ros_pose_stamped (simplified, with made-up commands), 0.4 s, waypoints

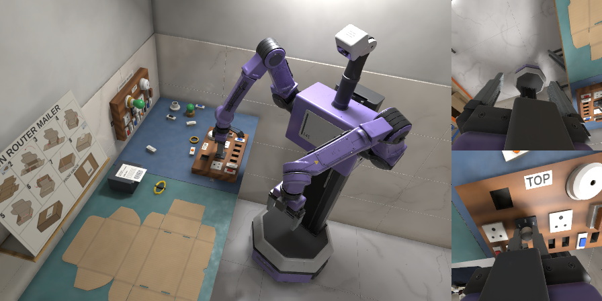R 348 -361 83, 0 0 -100, -84 -54 0, 25. L 554 141 273, 0 0 -100, 0 -100 0, 94. Base. Camera 1171 415 1162, -54 -48 -69, -72 69 7
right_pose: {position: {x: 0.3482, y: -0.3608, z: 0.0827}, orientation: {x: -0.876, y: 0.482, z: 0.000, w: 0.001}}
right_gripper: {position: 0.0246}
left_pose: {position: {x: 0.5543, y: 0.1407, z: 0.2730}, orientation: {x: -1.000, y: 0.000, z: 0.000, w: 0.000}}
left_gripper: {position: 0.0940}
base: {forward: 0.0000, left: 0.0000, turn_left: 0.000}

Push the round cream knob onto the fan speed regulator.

right_pose: {position: {x: 0.3486, y: -0.3611, z: 0.0795}, orientation: {x: -0.876, y: 0.482, z: 0.001, w: 0.001}}
right_gripper: {position: 0.0003}
left_pose: {position: {x: 0.5541, y: 0.1409, z: 0.2730}, orientation: {x: -1.000, y: 0.000, z: 0.000, w: 0.000}}
base: {forward: -0.0003, left: 0.0000, turn_left: 0.000}
